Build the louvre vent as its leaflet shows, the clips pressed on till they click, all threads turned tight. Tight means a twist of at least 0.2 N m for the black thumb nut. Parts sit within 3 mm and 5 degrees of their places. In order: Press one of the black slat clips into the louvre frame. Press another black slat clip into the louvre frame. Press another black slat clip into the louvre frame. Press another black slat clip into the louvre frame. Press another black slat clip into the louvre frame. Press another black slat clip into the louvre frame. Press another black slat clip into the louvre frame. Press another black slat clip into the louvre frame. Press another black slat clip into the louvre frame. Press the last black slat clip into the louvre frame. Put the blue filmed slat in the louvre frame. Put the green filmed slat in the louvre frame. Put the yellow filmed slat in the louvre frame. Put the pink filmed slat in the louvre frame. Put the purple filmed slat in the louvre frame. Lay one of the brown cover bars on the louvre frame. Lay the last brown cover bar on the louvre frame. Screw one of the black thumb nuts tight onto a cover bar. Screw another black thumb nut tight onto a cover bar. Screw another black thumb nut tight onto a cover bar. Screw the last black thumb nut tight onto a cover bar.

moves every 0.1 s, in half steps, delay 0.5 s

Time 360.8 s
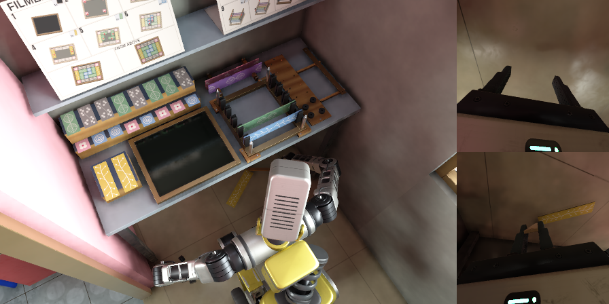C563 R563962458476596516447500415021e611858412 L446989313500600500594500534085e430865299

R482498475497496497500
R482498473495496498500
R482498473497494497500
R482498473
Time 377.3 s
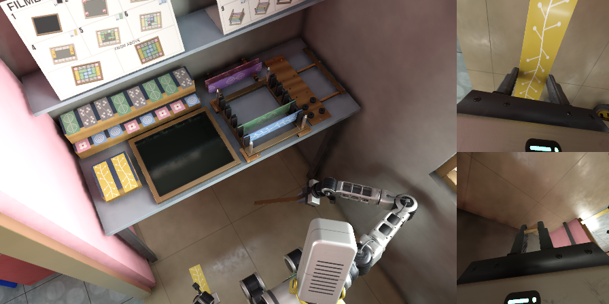C563 R579884387456590507483500401021e667825355 L470953278500600500591500541057e445844240

R501368488502490523500 L498442521500502500500
R499364483500490524500 L498442521500504500500
R496362482500490524500 L501444522
R496358480499490527500 L503442521503502501500
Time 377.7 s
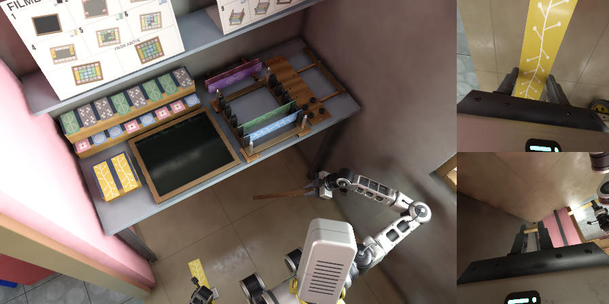C563 R581858385443582505492500400021e674820347 L469941282500600500592500539057e443837237

R495354478499490527500 L504442518503502501500
R497352477499492529500e477480528 L504442518500504500500
R496350482499494529500e473472529 L504444520
R500350500497500528500 L506442519500502500500
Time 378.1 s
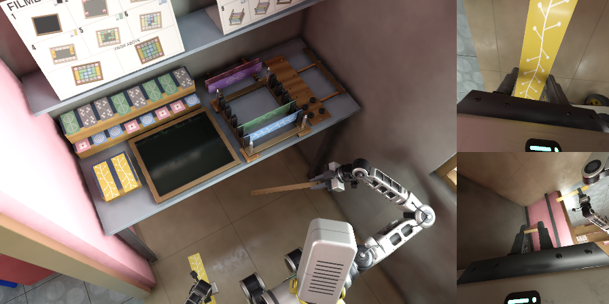C563 R582829382430572500500500400021e675817344 L469929287500600500593500536057e443832234

R502356523498508525500 L506442519500502500500
R502386558499522522500 L506442519
R503424586500532515500 L508444518500502500500
R507462602501538508500 L508442518
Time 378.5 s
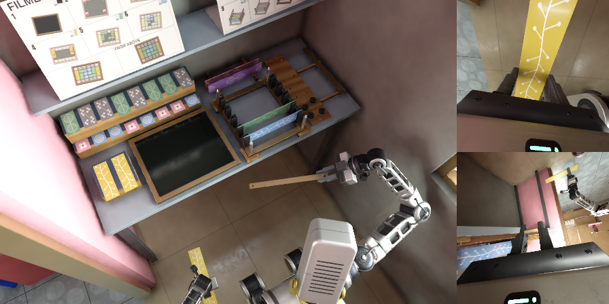C563 R581802378419559495506500400021e672815350 L470918290500600500594500535057e443829233

R511486604502540504500 L510442518503502501500
R516498606501540502500 L510442518503502501500
R520500605501540502500 L512442517500502500500
R526500604501540502500e493490503 L512442517
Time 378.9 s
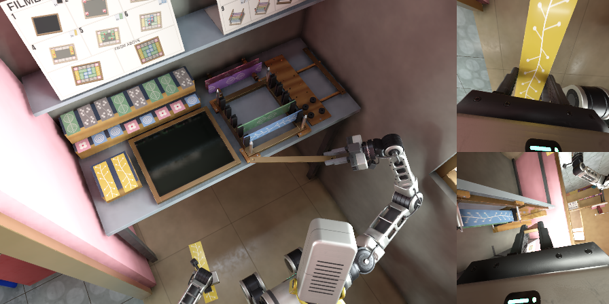C563 R581771385409542503497500400021e663808358 L471904295500600500594500533057e442826233

R530500603503540501500e491488504 L514444518500502500500
R535500600502540499500e489488505 L514444518e493486525
R538500597502540499500 L514442516500502500500
R543500593503540501500 L512442517
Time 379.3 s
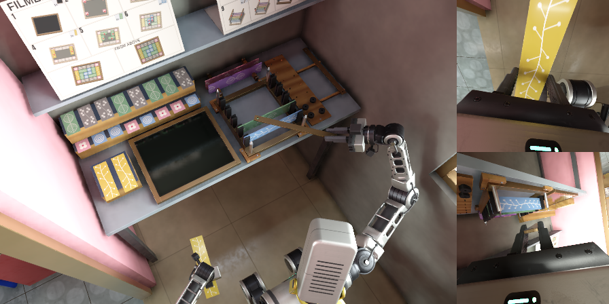C563 R584767407413540528470499405021e659805361 L473892298500600500595500532057e442825234

R547504593503540501500 L512444517500502500500
R551518596500540500500 L514442516
R550538598500538500500 L514442516502502499500
R541568593499532498500 L514444518
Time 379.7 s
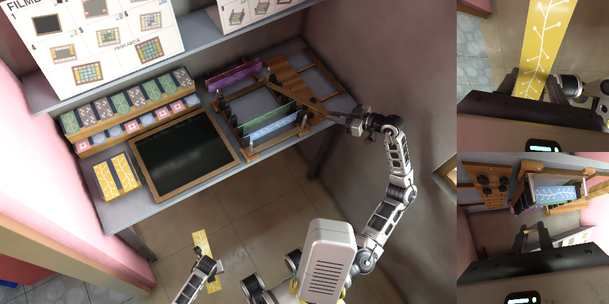C563 R590766426422540549447499415021e656802363 L476881301500600500595500531057e441823239

R531590585499524498500 L514444518500502500500
R520600570498516496500 L514442518
R511596554498508496500 L514444516500502500500
R503574536499504498500 L510450513e503472527
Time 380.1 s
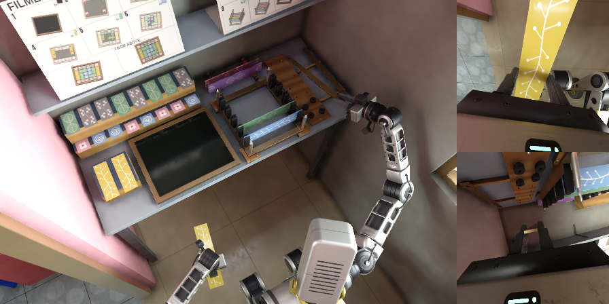C563 R599767445439540569425499434021e653800365 L479869305500600500595500530057e440820245

R502550523 L509460511e502474519
R500524511 L505476507e501488513
hold
R500500500
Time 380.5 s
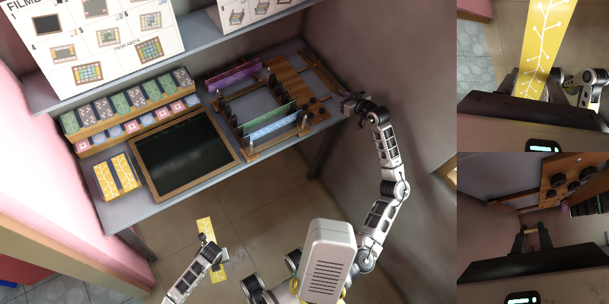C563 R606787464454542578414500450021e652805366 L482855309500600500596500529057e439816252

hold
hold
hold
hold
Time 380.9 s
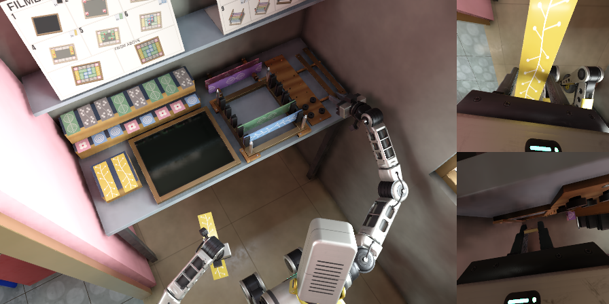C563 R607796469455542579413500451021e652809367 L484848311500600500596500528057e440812257

R498498501
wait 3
R502512499
R501524497
R501530497
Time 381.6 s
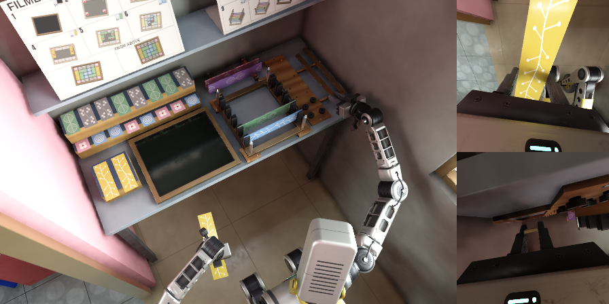C563 R606796469455543579413500451021e652809367 L484848311500600500596500528057e440812257

R498526496502500499515
R499516498
hold
R500500500
hold
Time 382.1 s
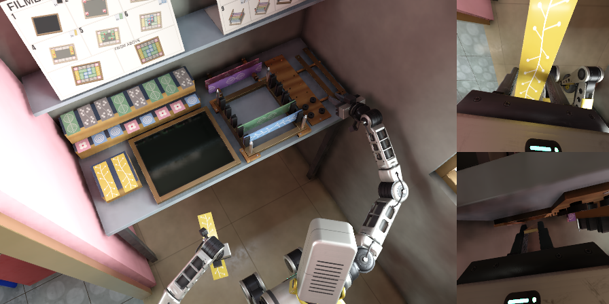C563 R606798469455543579413500451021e653810367 L484848311500600500596500528057e440812257

hold
hold
hold
R508492483 L514500507505500496500
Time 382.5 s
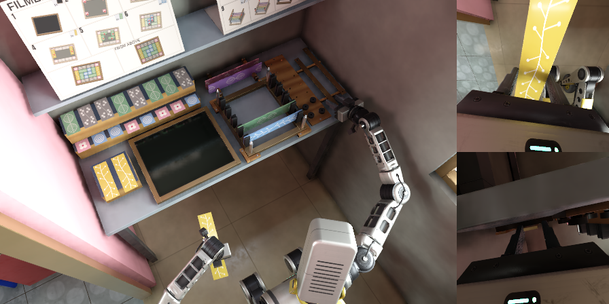C563 R606802468456542579413501451036e655812366 L484848311500600500596500528057e440812257

R520482465 L529500516508500488500
R533470442 L546500526511498480500
R536466423497500499490 L558502533514496472500
R528472405492500497500 L566502536517496469500
R511486397484500494500 L569500537519496468500
R490506393475500489500 L569498537518494466500
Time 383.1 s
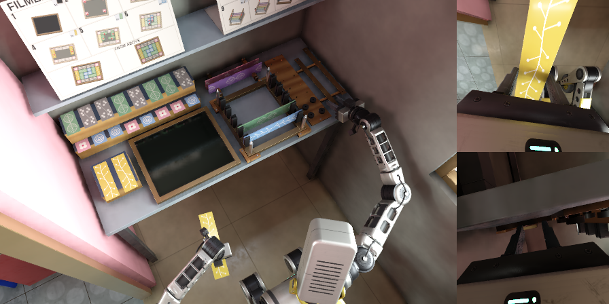C563 R607801467455542579413501451036e656812365 L485848311502600501596498528057e440812257

R471522395471500484500 L571500537516494467500
R459532398468500481500 L572500538516496467500
R456534399466502482500e489482509 L570498539516496467500e503518516
R450536402466502482500 L569496537518496466500e501522513
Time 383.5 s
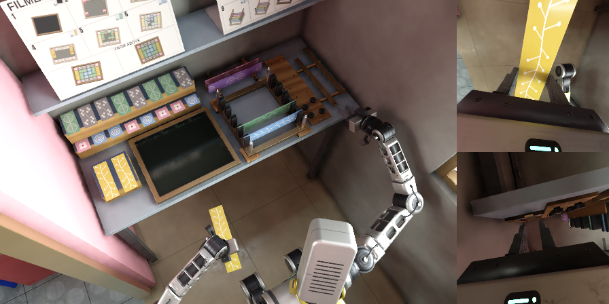C563 R614795449456545578413500451026e666813357 L498849319522597512592475529057e440814260

R447540403465500480500 L569496537518496466500e503526516
R440544408465500480500 L569496537515496465500e505530522
R437544412466500482500 L569496537515496465500e506532524
R435548417469500483500 L566496536515496465500
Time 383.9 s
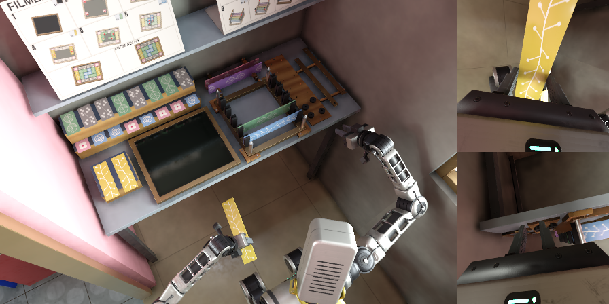C563 R608799427463565567412500452026e668812354 L513849327544587523582450528057e440819263

R432550421469500483500 L566496536515498465500
R429550424469500483500 L566496536515498465500
R427550427469500483500e438470534 L566496536513498466500
R427550429469500483500e438462527 L566494536513498466500
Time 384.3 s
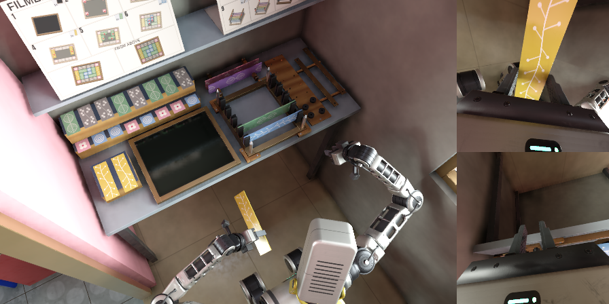C563 R598807409472581552412500453026e664808358 L526848334561572532568431524057e441824268

R428548431471500484500e435460522 L565494535515498465500
R430546435472500486500e432474523 L564494535515498465500
R434542439475500487500e430488524 L563494534513498466500
R450534452479500492500e442492517 L560494533512498468500
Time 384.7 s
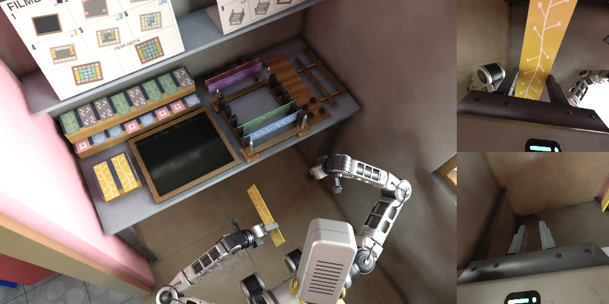C563 R581818390485594529412500453026e653804366 L542847343578548541545412517057e444832275

R467522469487500495500e461498511 L555496530513498470500
R485508485492500497500 L543496523512498477500
L528498514507498486500
R500500500 L514500507503500492500
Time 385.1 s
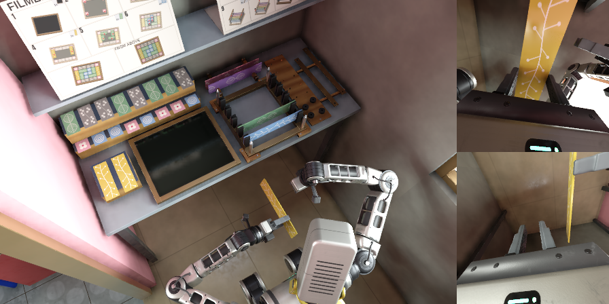C563 R566828376496600509412501453026e639797371 L556846350586523545521403508057e450844283

L503500503
R500500500
hold
hold
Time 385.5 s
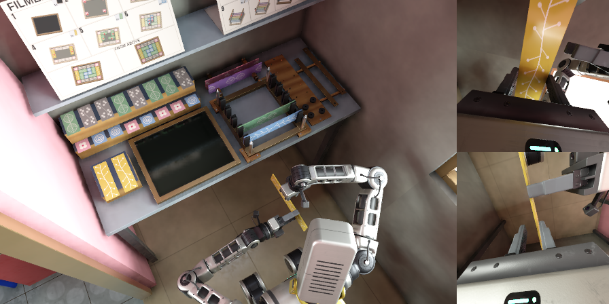C563 R560832370500600500412500453026e629796374 L566845356588502547502400501057e459855289

R500496500 L500496500
R500490500e502490499 L500490500e500492500
R500482500e500482500 L502482499e502482499
R500476500e500474500 L502474499e500474500
R500472500e500470500 L500470500e500470500
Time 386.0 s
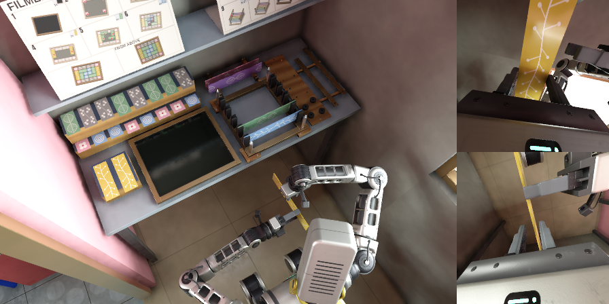C563 R560832370500600500412500453026e629796374 L567845356588500547500400500057e460855290

R500464500e500464500 L500462500e500464500
R500456500e500458500 L500456500e500460500
R500452500e500456500 L500450500e502460499
R500448500e499452498 L500446500e503458501
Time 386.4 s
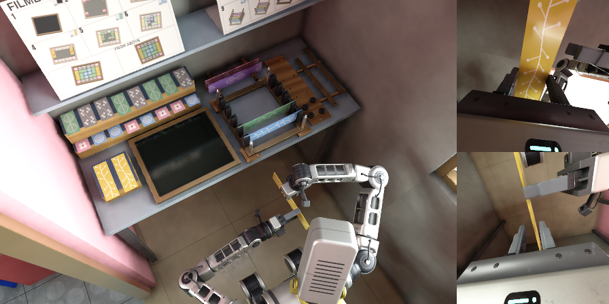C563 R560830370500600500412500453026e629794374 L567843356588500547500400500057e460854290

R500452500e500454500 L502452499e501458502
R500456500e500458500 L502456499e500458500
R500460500e500460500 L500458500e500458500
R500458500e500458500 L499458498e500458500
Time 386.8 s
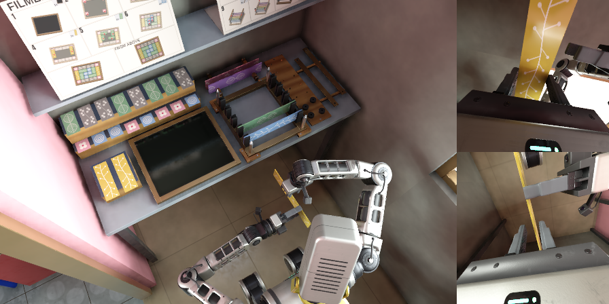C563 R560821370500600500412500453026e629786374 L567834356588500547500400500057e460846290

R500458500e500458500 L500458500e500460500
R500460500e500460500 L500460500e500458500
R500460500e500460500 L500458500e500458500
R500460500e500460500 L500458500e500458500
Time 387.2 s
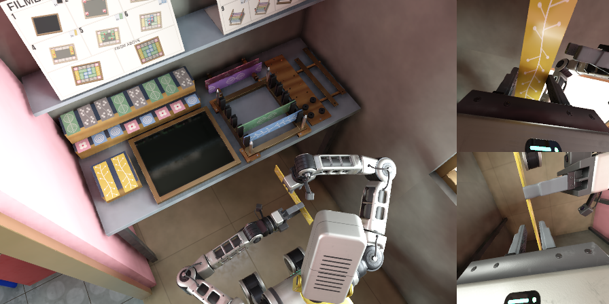C563 R560812370500600499412500453026e629777374 L568825356588500547500400500057e461837290

R500460500e500460500 L500460500e500458500
R500458500e500458500 L500458500e500460500
R499458498e500458500 L500458500e500460500
R499460498e500458500 L502458499e500460500
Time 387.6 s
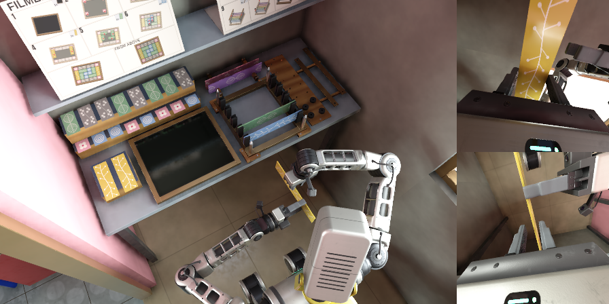C563 R560802370500600500412500453026e629768374 L567815356588500547500400500057e460828290

R500460500e500460500 L500460500e500458500
R501460502e502460499 L500460500e500458500
R500460500e502460499 L500460500e500458500
R500460500e500460500 L500458500e500460500
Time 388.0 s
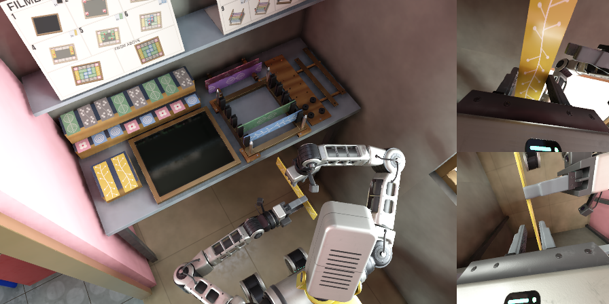C563 R560794370500600500412500453026e629759374 L567807356588500547500400500057e460820290

R500460500e500460500 L500458500e500460500
R500460500e500460500 L500460500e500460500
R500460500e500460500 L500460500e500460500
R500462500e500462500 L500460500e500460500
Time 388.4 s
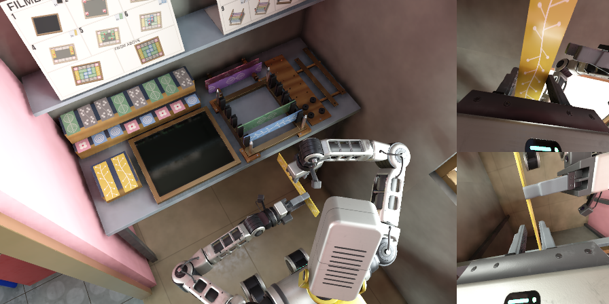C563 R560786370500600500412500453026e629750374 L567799356588500547500400500057e460811290

R500458500e500460500 L500458500e500460500
R500460500e500460500 L500458500e500460500
R500460500e500460500 L501460497e500460500
R500460500e500460500 L502460499e500460500
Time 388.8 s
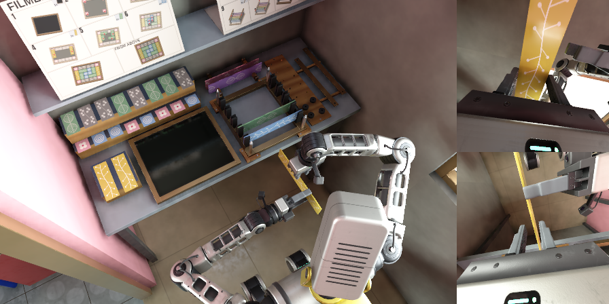C563 R560777370500600500412500453026e629742374 L567790356588500547500400500057e460802290

R500458500e500458500 L500458500e500458500
R499458498e500458500 L500458500e500458500
R499460498e500460500 L500458500e500458500
R500458500e500460500 L500458500e500458500
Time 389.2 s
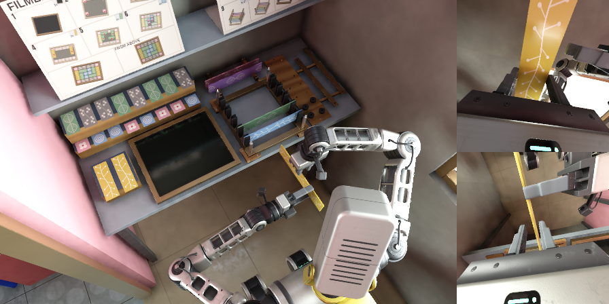C563 R560768370500600500412500453026e629733374 L567781357588500547500400500057e460794290

R500458500e502458499 L500456500e500458500
R500460500e502458499 L500458500e500458500
R500460500e502460499 L500458500e500458500
R500460500e500460500 L500460500e500460500
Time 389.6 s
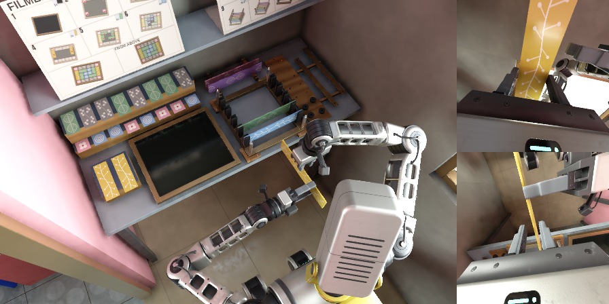C563 R560758370500600500412500453026e629724374 L567771356588500547500400500057e460785290

R500460500e500462500 L500460500e500460500
R500462500e502462499 L500462500e499460498
R500466500e503462501 L500466500e499458498
R500474500e503466501 L500472500e499460498
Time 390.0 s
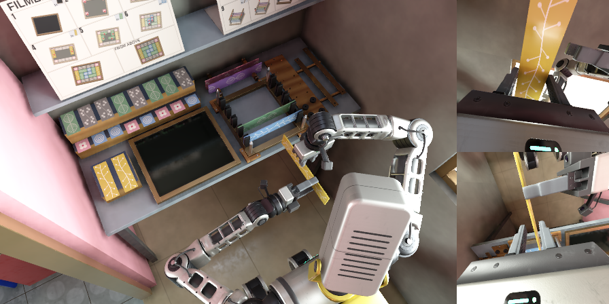C563 R560750370500600500412500453026e629715374 L567762356588500547500400500057e460776290

R500480500e503476501 L500480500e497470499
R500486500e502486499 L500486500e500484500
Le500494500
hold
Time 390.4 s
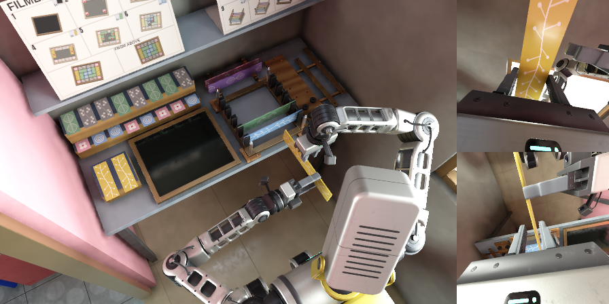C563 R560742370500600500412500453026e629707374 L567755356588500547500400500057e460767290

hold
B501500500
B506500498
B518500493
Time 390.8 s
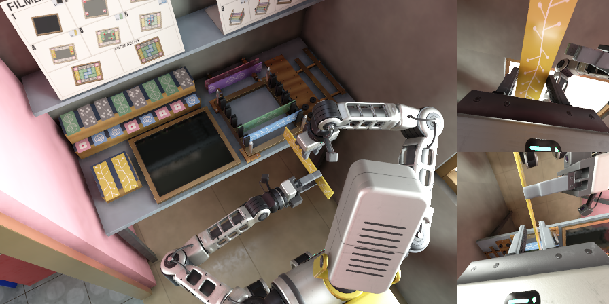C563 R560738370500600500412500453026e629701374 L567751357588500547500400500057e460761290

B532500488
B545499484
B555499480
B560499478
R501500502 B561499477
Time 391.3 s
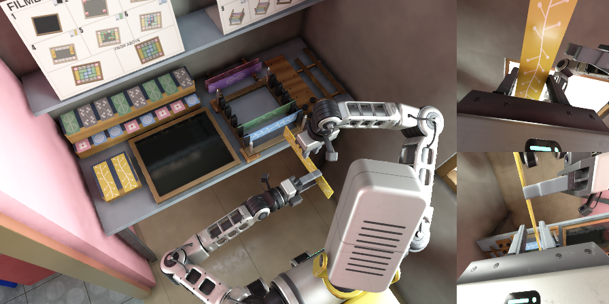C563 R560738370500600500412500453026e629701375 L567750357588500547500400500057e460761291

B558499478
B552499481
B541499485
B528499489
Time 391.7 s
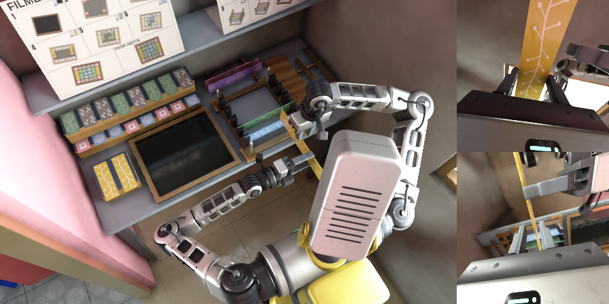C563 R556737386500600500410500457026e626701388 L563750373590500543500400500057e453761311

B514500494
B508500505
B515500523
B528501541
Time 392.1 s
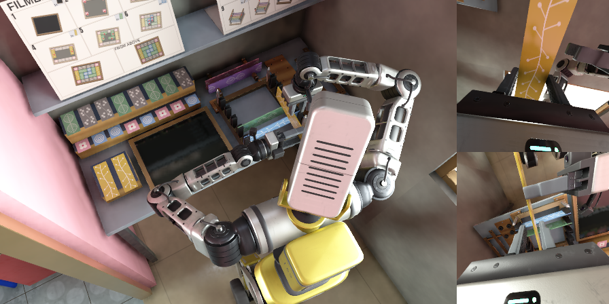C563 R553738410500600499407500463026e623701406 L559751396593500537500400500057e445761341

R493504505 L495500504 B540502554
R495502502 L495500502 B545503559
B543502557
B535501546
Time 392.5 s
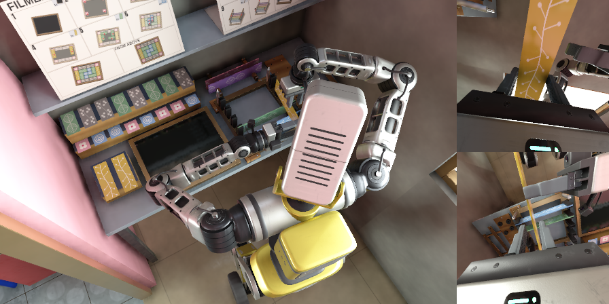C563 R552737417500600500406500465026e621701413 L558750403594500535500400500057e443761351

B522500530
hold
R505498498 L505498498
L505498498
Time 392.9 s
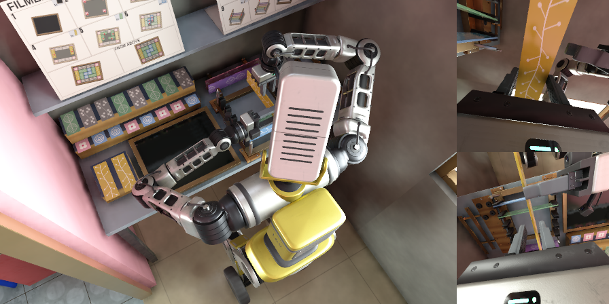C563 R527738432500600500414500450026e600701436 L535750419586500550500400500057e432761348

hold
hold
hold
hold
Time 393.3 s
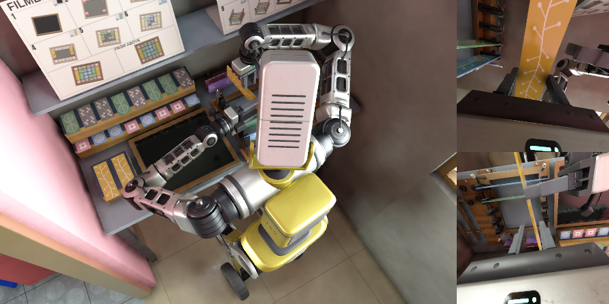C563 R515738438500600499418500443026e583701450 L524750425582500557500400500057e425760347

hold
R500514500
R499528498
R501538497502500499500
R502538499
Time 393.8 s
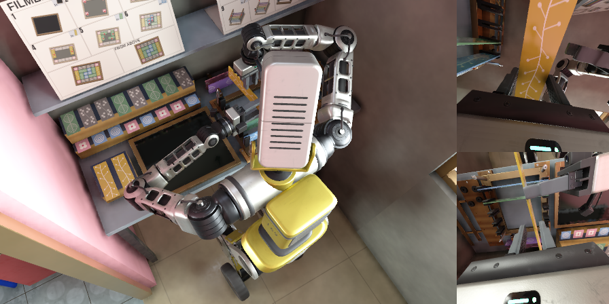C563 R516738437500600500417500444026e585701449 L525750425582500557500400500057e426761347

R502536499
R500528500
R499516498
hold
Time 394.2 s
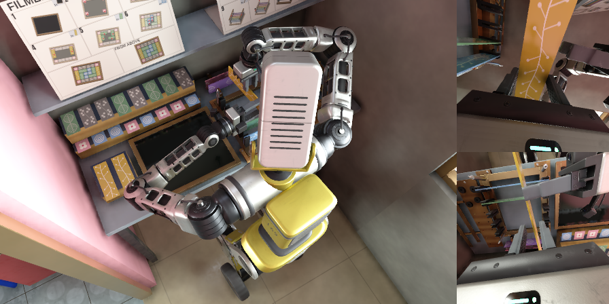C563 R516740437500600500418500443026e585702450 L525750425582500557500400500057e426761347

hold
R500500500501500502474
hold
hold
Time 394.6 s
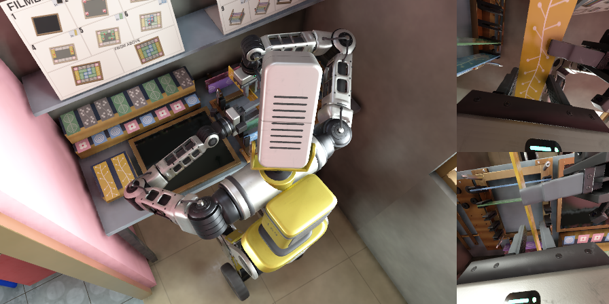C563 R516748437501600500417501444026e585706451 L525750425582500557500400500057e426761347

hold
hold
hold
hold
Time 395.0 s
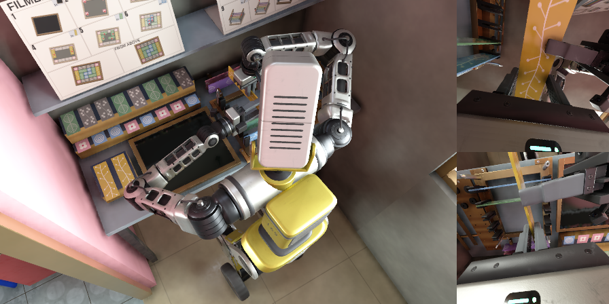C563 R516749437500600501418500443003e586706451 L525750425582500557500400500057e426761347

hold
R502500499
hold
hold
hold
L498500501500500500528
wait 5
R517500510500498500500 L484500488e491502480
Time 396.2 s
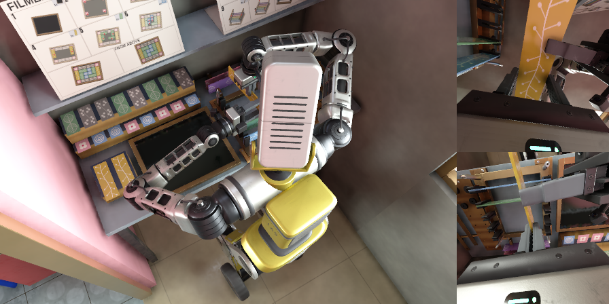C563 R516749437500600501417500444003e586706451 L525750425583500556500400500057e426760347

R532502519500494500500 L464500477498500501500e481502458
R536508521500476500500 L443502464496500506500
R529516520501458497500 L429502457491502515500
R521520517501448497500 L427502464485502522500
R513520514500446500500 L437502475482502528500
R510522513498444501500 L444504481481504530500
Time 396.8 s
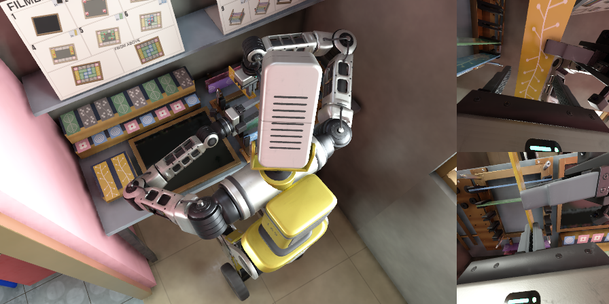C563 R518749438500600501418500443003e587706450 L524750424583500556500400500085e425760345

R507522512500444500500 L444504481479504531500
R507522510500444500500 L441504480479502531500
R507520512500444500500e510508498 L439502481479500531500
R509520511500444500500e512508497 L439502481479502531500
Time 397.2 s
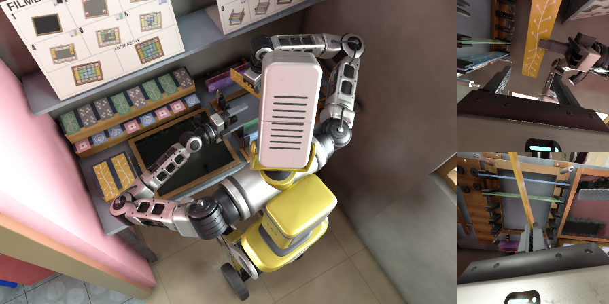C563 R524752442500600501436501423003e594710450 L510751416582511556509401506085e417755332

R507522512500444500500e510510498 L441502480479502531500
R507522512499444498500e508510499 L441502480479502531500
R507522512499444498500 L439502481479500531500
R509530511500446500500 L438502479479500531500
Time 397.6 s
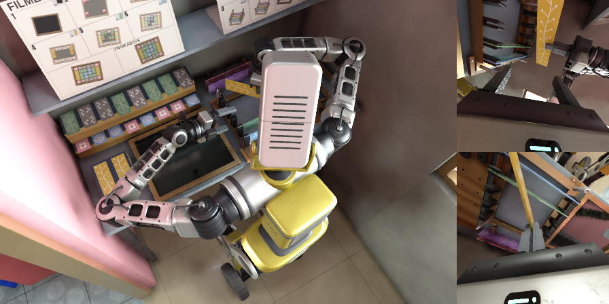C563 R526757444500600501472501404003e597714450 L497752412578538550532407520085e412743327

R508536509500452500500 L438502479479500531500
R505538507500468500500 L438502479477500532500e499458507
R501536502500486500500 L438500479477500532500
R500522500 L438498479479500531500
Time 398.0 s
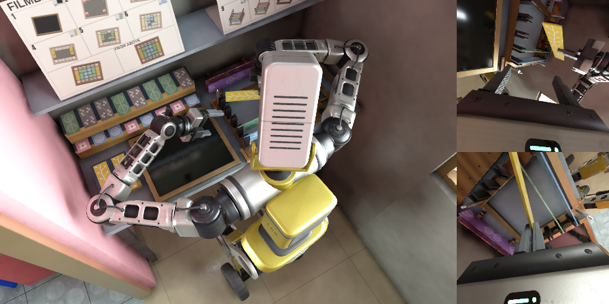C563 R527761447500600500508500400003e599716449 L486752408568559543549419532085e410734325

L438500479479498531500
R500498500500500500500 L438498479481498530500
L444498481482498528500e503470507
L457498486485500522500e503474507
